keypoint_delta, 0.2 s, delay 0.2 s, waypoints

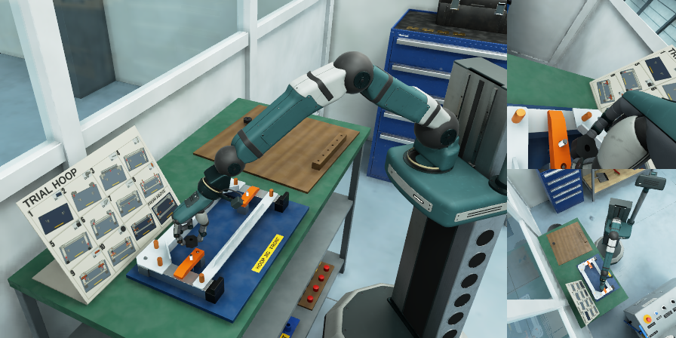R -156 820 911, 0 100 0, -95 0 -31, 17, tips 14 24 124, 15 67 125, 6 45 63. Base. Camera 1746, 0 55 83, 100 -1 0

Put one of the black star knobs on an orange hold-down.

R500504481485500493515500503t501513497i502487497m500499500 B500500500
